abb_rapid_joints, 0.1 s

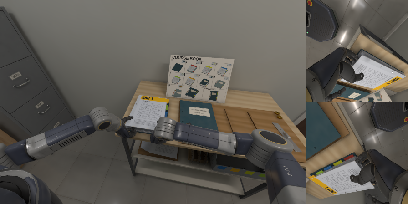R joints 10 70 -93 93 44 -75 -114, 511 62 58, 85 34 -40, -38 -13 -91, 50, tips 15 16 125, 21 78 125, 5 84 125, -13 78 122, -28 80 109. L joints 69 69 -98 110 58 -61 -152, 511 213 63, 86 -33 -39, 39 -6 92, 51, tips 15 -16 124, 21 -78 126, 4 -86 126, -13 -77 121, -28 -80 109. Torso joints 527. Base. Camera 116 17 595, 73 14 -66, 19 -98 0
T_ROB_R: MoveAbsJ [10.5,70.4,-92.6,93.1,44.2,-74.6,-113.8], vmax, fine, tool0;
T_ROB_R: g_MoveTo 49.9;
T_ROB_R: Set_thumb [15.2,16.3,124.5];
T_ROB_R: Set_index [21.0,78.0,125.4];
T_ROB_R: Set_middle [4.6,84.3,125.3];
T_ROB_R: Set_ring [-12.7,78.2,121.6];
T_ROB_R: Set_little [-27.8,80.2,109.2];
T_ROB_L: MoveAbsJ [68.6,68.6,-97.9,110.4,57.6,-61.4,-151.9], vmax, fine, tool0;
T_ROB_L: g_MoveTo 50.6;
T_ROB_L: Set_thumb [15.1,-16.2,124.2];
T_ROB_L: Set_index [21.1,-78.0,125.5];
T_ROB_L: Set_middle [4.3,-85.7,125.8];
T_ROB_L: Set_ring [-12.9,-77.2,120.9];
T_ROB_L: Set_little [-27.7,-80.3,109.1];
Set_torso [526.5];
Set_base [0.0,0.0,0.0];

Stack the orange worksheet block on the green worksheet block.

T_ROB_R: MoveAbsJ [10.9,69.9,-93.3,94.2,43.2,-75.0,-112.8], vmax, fine, tool0;
T_ROB_R: g_MoveTo 50.9;
T_ROB_R: Set_thumb [15.3,16.1,124.5];
T_ROB_R: Set_index [21.0,78.5,125.5];
T_ROB_R: Set_middle [3.6,85.3,126.3];
T_ROB_R: Set_ring [-12.7,78.5,121.4];
T_ROB_L: MoveAbsJ [69.9,68.1,-98.9,111.7,56.7,-61.2,-151.6], vmax, fine, tool0;
T_ROB_L: g_MoveTo 47.7;
T_ROB_L: Set_thumb [15.2,-16.0,124.2];
T_ROB_L: Set_index [21.1,-77.0,125.4];
T_ROB_L: Set_middle [4.3,-79.6,125.8];
T_ROB_L: Set_ring [-12.4,-78.5,122.0];
Set_base [0.1,-0.2,0.0];
